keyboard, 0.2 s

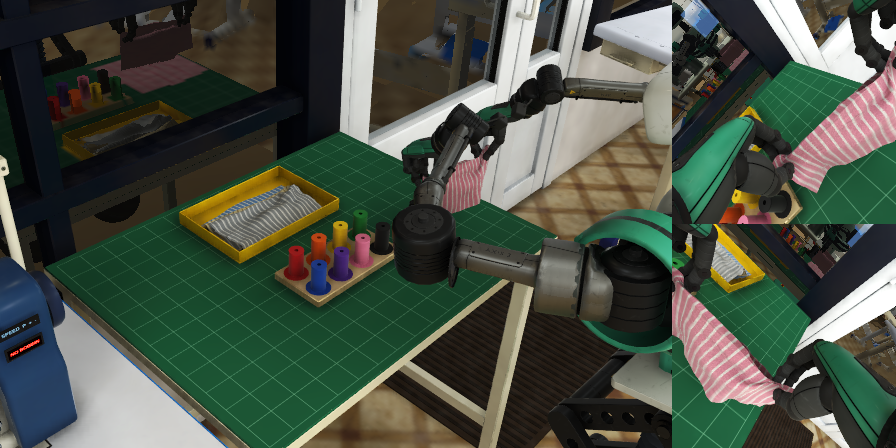R 357 824 1484, -2 100 2, -82 -3 57, 1, tips 16 40 123, 24 56 125, 6 57 124, -10 43 56, -22 42 51. L 215 824 1347, -2 100 3, 53 3 -85, 0, tips 16 -43 122, 24 -57 125, 6 -53 123, -11 -43 56, -22 -42 51. Base. Camera 1764, 2 57 82, 100 -4 0

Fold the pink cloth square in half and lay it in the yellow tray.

R> a3 r25 x1 L> a3 r25 s2 i1 j1
